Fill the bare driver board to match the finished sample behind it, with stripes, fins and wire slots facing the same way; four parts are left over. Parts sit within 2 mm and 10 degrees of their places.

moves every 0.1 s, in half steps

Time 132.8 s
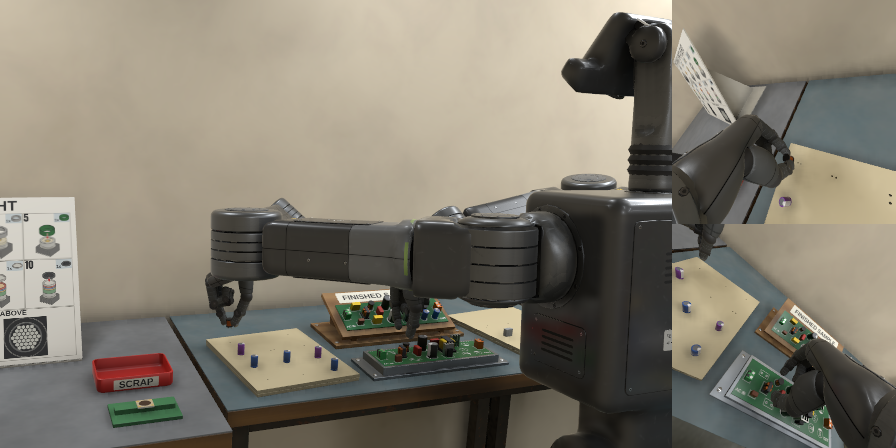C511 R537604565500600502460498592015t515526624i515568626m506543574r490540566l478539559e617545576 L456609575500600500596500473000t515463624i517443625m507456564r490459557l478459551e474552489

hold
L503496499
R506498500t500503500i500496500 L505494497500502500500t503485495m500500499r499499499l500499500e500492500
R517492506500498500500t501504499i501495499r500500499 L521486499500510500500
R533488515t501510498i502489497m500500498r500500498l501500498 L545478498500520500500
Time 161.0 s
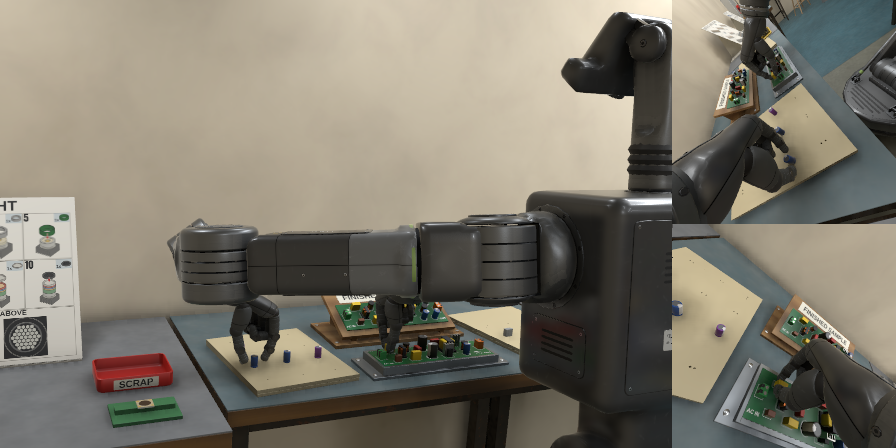C511 R530614568499600504466496594000t515536624i516554626m507545563r490543556l478542551e613563572 L471615548500600500413500451012t515472624i515435626m506456574r490460566l479461560e469554467

hold
hold
Rt503513496i502488496 Lt500497500i500504500
Rt501504499i501496499 Lt500494500i500506500
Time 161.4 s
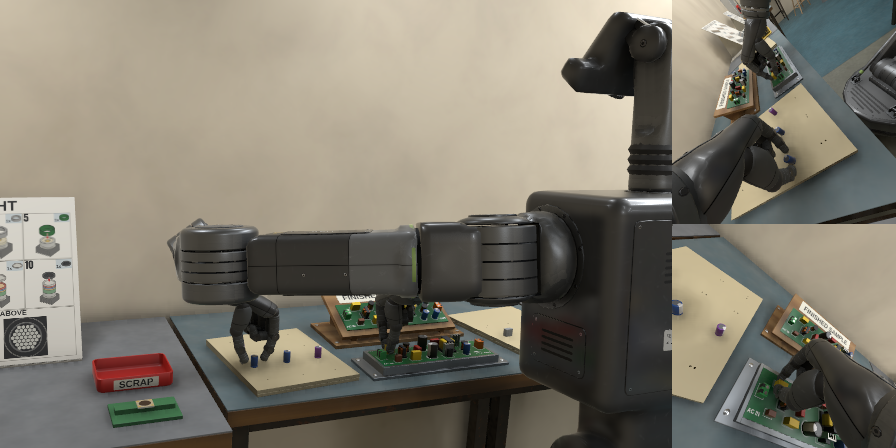C511 R530614568499600504466496594000t515536624i516555626m507545563r490543556l478542551e613563572 L471615548500600500413500451010t515471624i515436626m506456574r490460566l479461560e469554467

Rt500499500i500501500 Li500506500
Rt500498500 Lt500495500i500507500
Rt500498500i500501500 Lt500495500i501507500
Rt500498500i499502500 Lt500499500i500503499
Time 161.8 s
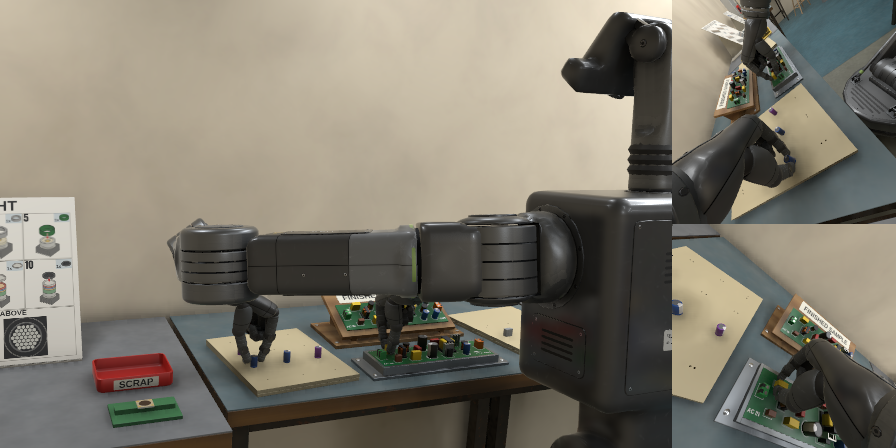C511 R530614568499600504466496594002t515534624i516557626m507545563r490543556l478542551e613563572 L471615548500600500413500451003t515467625i516442627m506456574r490460566l479461560e469554467

Rt500495500i499507499m500500502r500499501l500499501 Lt501493498i502508497r500500499l500500499
Rr500499502 Lt502486495i503514494m500500497r500500497l500500497
Rt500498500m500499507r500498506l500499504 Lt502482493i503517493
Rm500497506r500499504 Lm500500497r500500497l501500497
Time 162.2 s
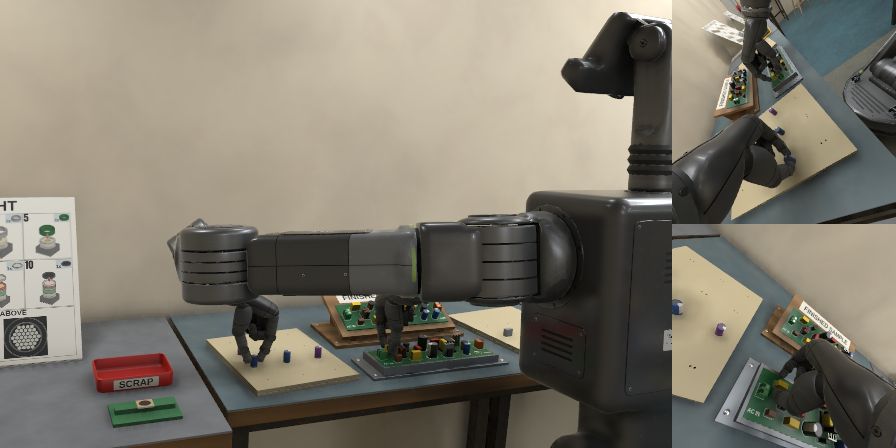C511 R530614568500600504466496594009t515530624i515563625m507544567r490541560l478540553e613563572 L471615548500600500413500451001t515465624i516443626m506456571r490460563l479461557e469554467

Rm499499506l501499506 Lt502482494i503518493m500500497r500500497l501499498
R503492499m499500505r500498503 L503494499t502488497i502513496m500500497l501499498
R503484499r500498503l501499504 L503488499t501492498i500508497m500500497r500500497l500500498
R503470499r500499503 L503476499t502493498i498509497m500500497l500500498
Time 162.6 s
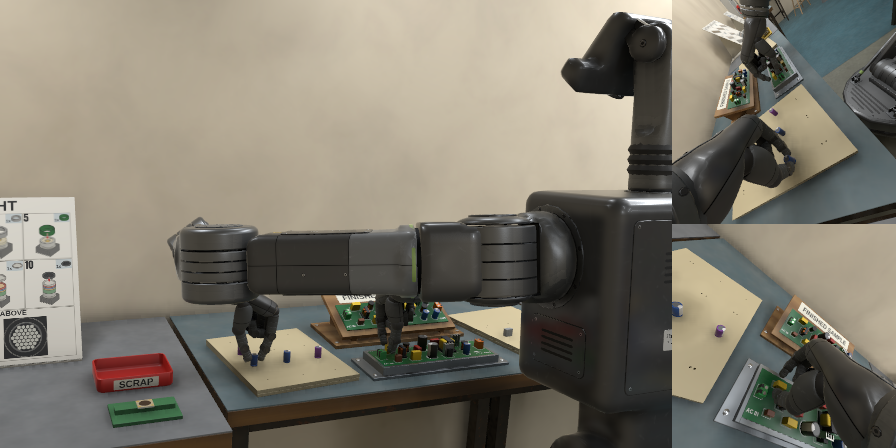C511 R530613568500600504466496594008t515530624i516564625m506543573r490539563l479539559e613563573 L471614548500600500413500451001t514465624i516443626m506456568r490460560l479460554e469554467

R503458499r500500502 L503466499m500500497r500499497l500500498
R503456499 L503464499m500500497l500499498
R503462499r500501501 L503468499
R502478501m500500501r500501501 L503480499
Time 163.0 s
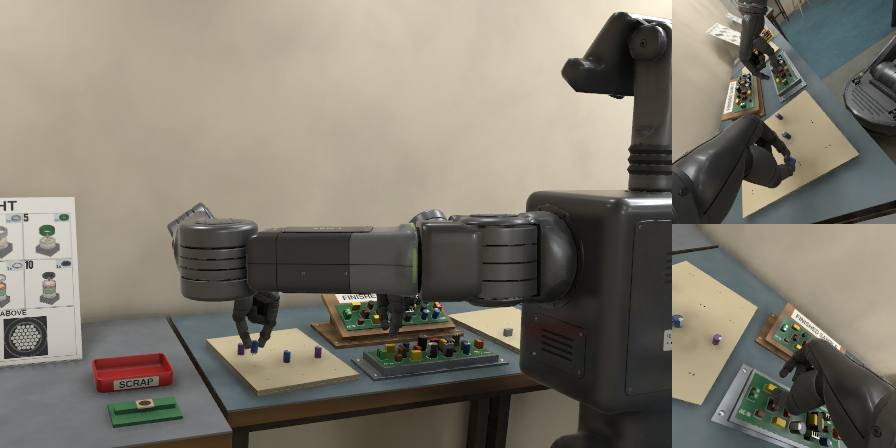C511 R530605568499600504466496594009t515530624i516564625m506543574r490540565l479539559e613559573 L471608548500600500413500451002t515466624i516443626m506455564r490459558l478459552e469552466

Rr500501501 Lt502491497m500500499r500499499
R503498499
hold
hold
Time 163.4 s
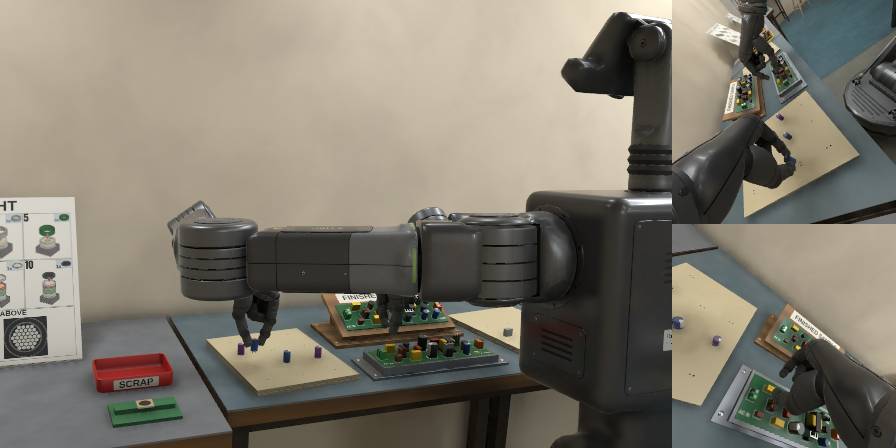C511 R530605568499600504466496594008t515530624i516564625m506543574r490540566l479539559e613559573 L471608548500600500413500451002t516466624i516443626m506455564r490458557l478459552e469552466

hold
R517490506500498500500t500496500i499504500 L522490505500492500500
R538482512500496500500t500490500i499509500 L545484510500482500500t501490498i502510497r500499499l500499499
R568474524500494500500t500490500i499510500e563484533 L578478519500468500500m500500499e499486477
